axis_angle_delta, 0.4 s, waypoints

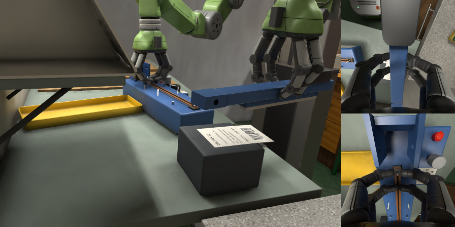R 522 -19 69, 0 7 -100, -100 0 0, 10, tips 18 -14 131, 18 12 131, -18 8 131, -18 -9 130. L 483 396 160, 0 0 -100, 1 100 0, 29, tips 18 22 146, 18 -23 146, -18 -23 146, -18 22 146. Base. Camera 926 731 292, -50 -79 -35, -85 52 5

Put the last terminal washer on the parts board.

right position: 0.0 0.0 0.1; gripper: 0.0; thumb: 0.0 0.6 0.0; index: 0.0 -0.4 0.1; middle: 0.0 -0.5 0.1; ring: 0.0 0.5 0.1
left position: 0.0 0.0 0.1; gripper: 1.4; thumb: 0.0 -3.3 -1.7; index: 0.1 4.6 -2.7; middle: 0.1 4.6 -2.8; ring: 0.1 -4.6 -2.9
base: 0.0 0.0 0.0
